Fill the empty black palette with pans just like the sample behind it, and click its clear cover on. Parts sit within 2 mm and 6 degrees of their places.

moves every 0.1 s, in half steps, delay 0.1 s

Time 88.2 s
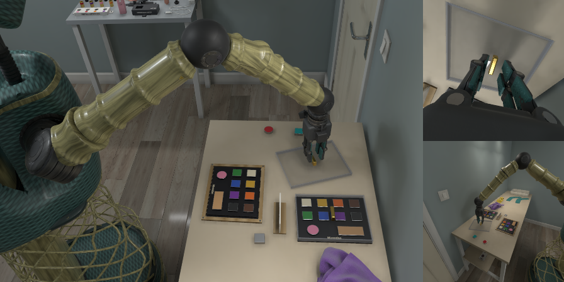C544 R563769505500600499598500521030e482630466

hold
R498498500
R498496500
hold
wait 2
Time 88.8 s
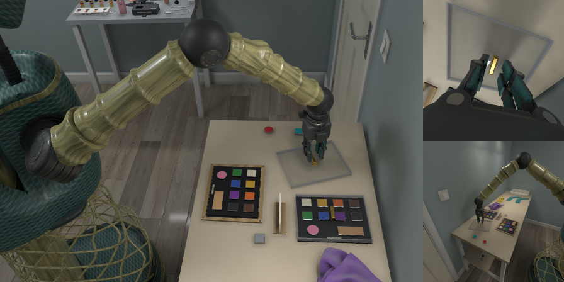C544 R563768506500600500598500522030e482630466

R500512500500500500496
R498524500
R498532500
R500530500
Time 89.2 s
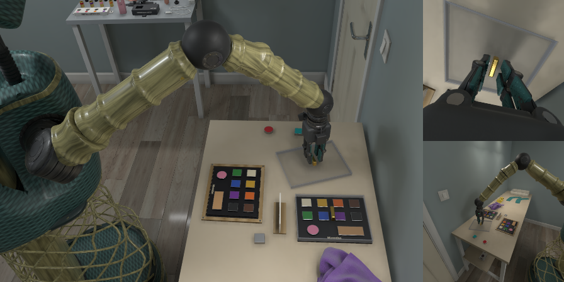C544 R562772506500600500598500522026e483631467

R500518500
R498506500
hold
R498498500500500500481
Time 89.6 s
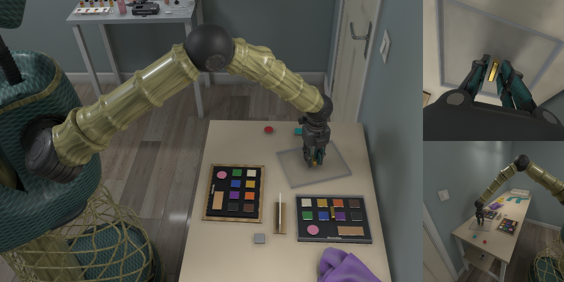C544 R562775505500600500598500522026e484634468

hold
hold
hold
hold
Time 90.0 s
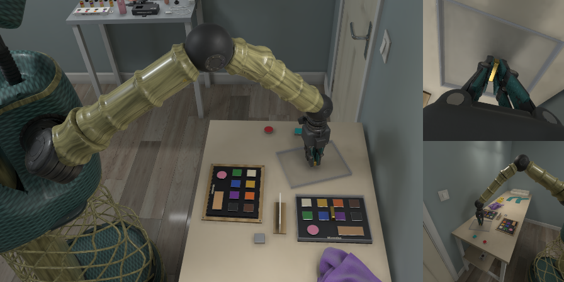C544 R562775505500600500598500522011e484634468

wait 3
R500486500
R498470500500498500500
R489452499500490500500
R476440494500480500500e479458464
R457436486500470500500e471446450
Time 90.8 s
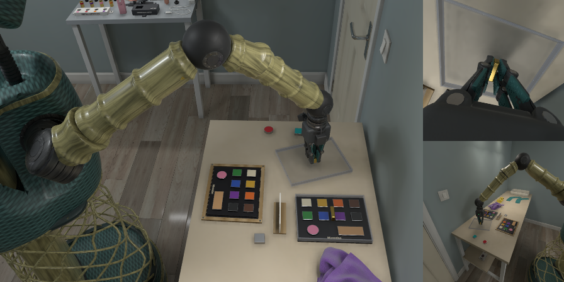C544 R562770505500600500597500525011e482630466

R440442476500466502500e465440449
R427454473500466502500e461442450
R419466473500464502500
R417478471500464502500
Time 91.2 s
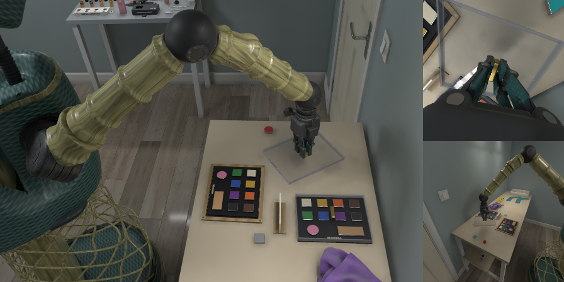C544 R550758501501600500589500547011e475618455

R416484469500464500500
R414492468498464500500e466462453
R412496468499464502500
R412500468500466502500
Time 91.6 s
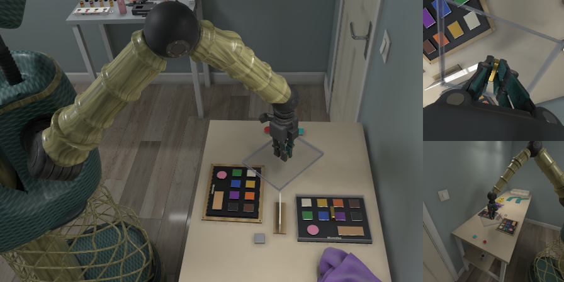C544 R532755494501600500573499569011e466608445

R414502468500466502500
R414506470500464500500e473480466
R414514470498464500500e478484468
R417524471499466502500e484490479
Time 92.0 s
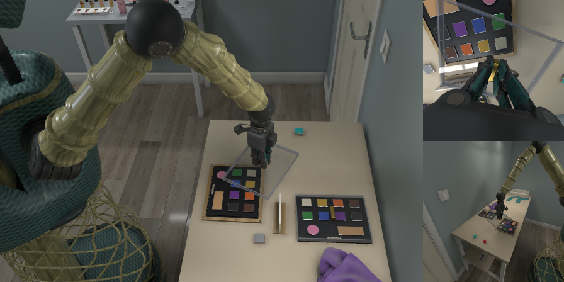C544 R514755487501600501552499585011e460602437

R423530472500466502500e491496488
R435538477500464502500e503504495
R448542482500466500500e513510503
R466536488498472500500e515512509
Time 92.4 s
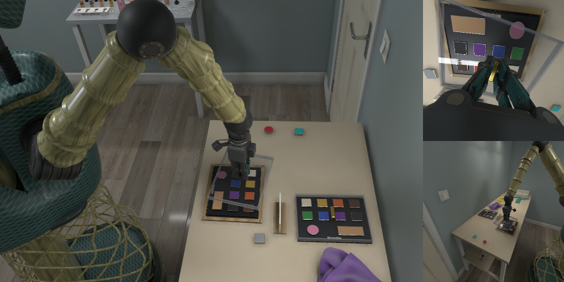C544 R497762481500600500528499596011e458601434

R482524492500480500500e512510505
R491510498500490500500e506506500
Re502504500
hold
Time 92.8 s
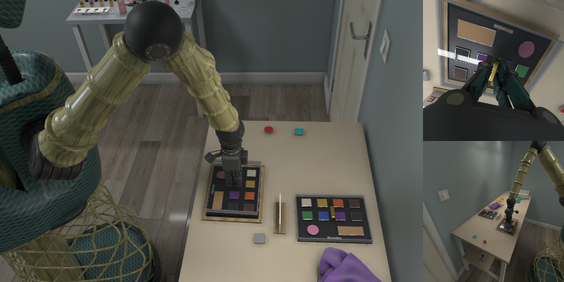C544 R493768479500600500513500599011e460603436

hold
R500506500
R500514500500498498500
R500516500
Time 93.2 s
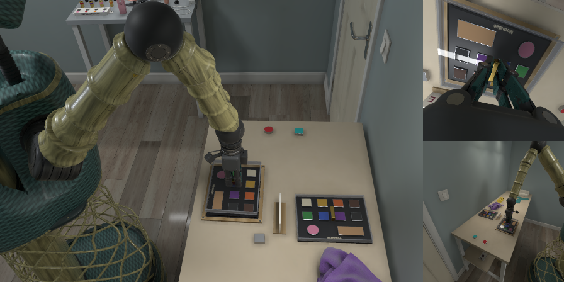C544 R492769479500600500513500599011e461603436

R500512500
R500512500
R498512500
R498508500
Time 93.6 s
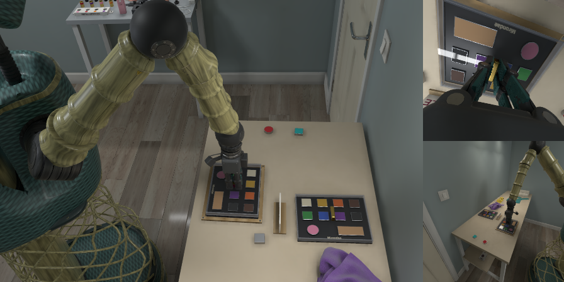C544 R493772479501600500512500599011e462604440

R500502500
hold
hold
R500508500
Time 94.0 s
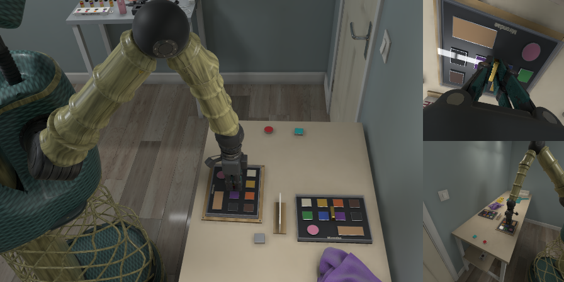C544 R493773479501600500512500599011e463605441

R500518502
R500524502
R500530500
R500532500
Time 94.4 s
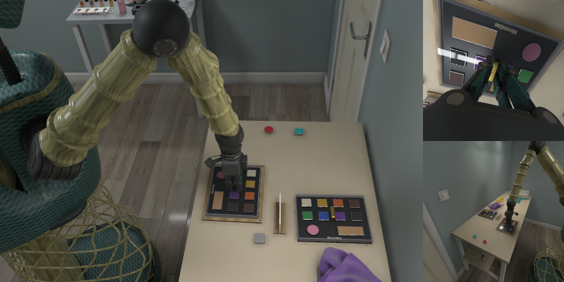C544 R492774479501600500512500599011e464605442

hold
R500518500
R500506500
R500496500
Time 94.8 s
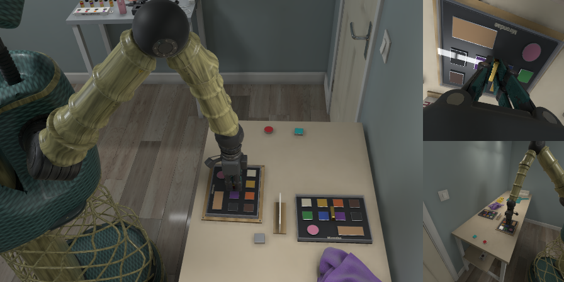C544 R492774479501600500512500599011e463605442

R500490500
hold
hold
hold
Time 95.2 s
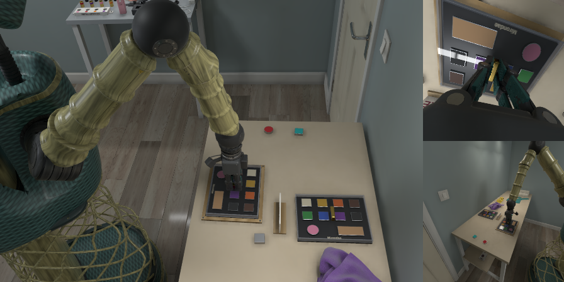C544 R493773479501600500512500599011e463605441

hold
R500500502
R500504502500500500518
hold
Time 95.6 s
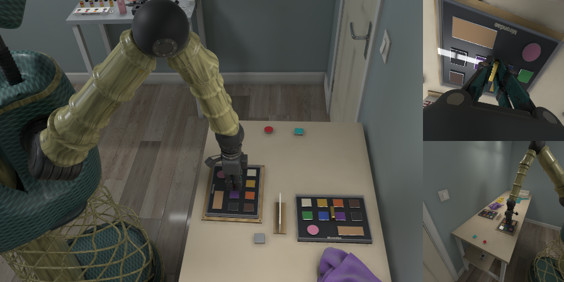C544 R493773479501600500512500599011e463605442

R498500500
hold
R500496500500500500520
R500476500e486490477
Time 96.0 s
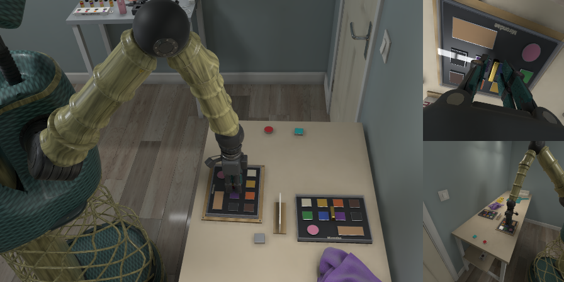C544 R492773479501600500512500599030e463605442

R498452500500500500539e471476458
R490426500e451464442
R482408502500500500540e434456434
R472400505500500500531e424454434
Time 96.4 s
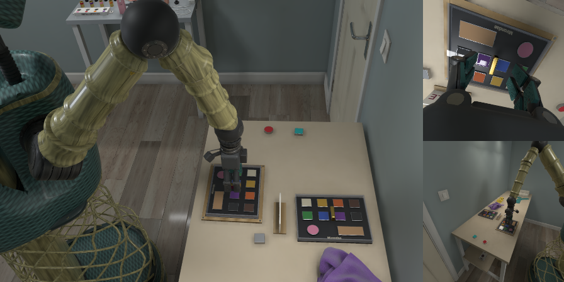C544 R492764479501600500512500599081e457600434

R466404504e424456443
R468426506e438468458
R476452504e458480471
R486478503e480492484
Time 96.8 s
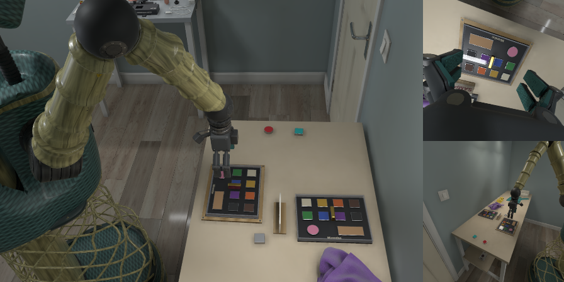C544 R486744480502600500511500599112e441591422

R494492501
hold
hold
hold
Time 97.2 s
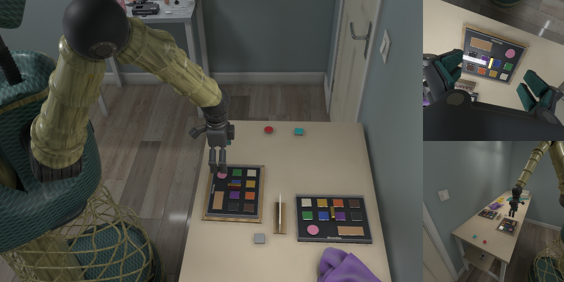C544 R484741480501600500512500599112e438589420

R500500500
hold
hold
hold
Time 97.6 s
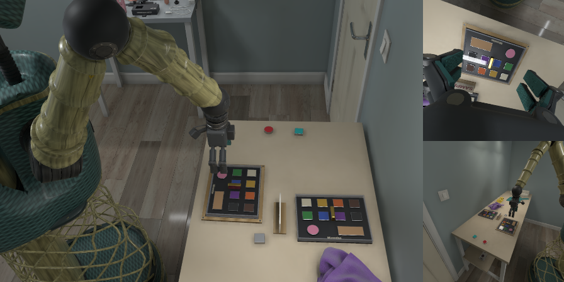C544 R484741480501600500512500599112e438589420

hold
hold
hold
hold
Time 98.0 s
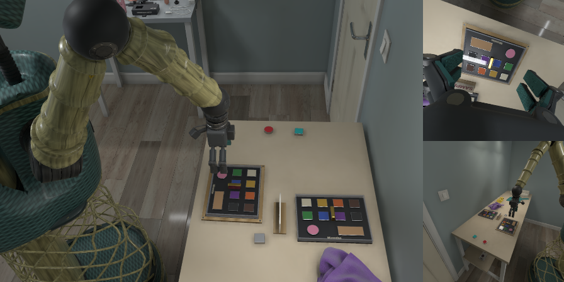C544 R484741480501600500512500599112e438590420

done
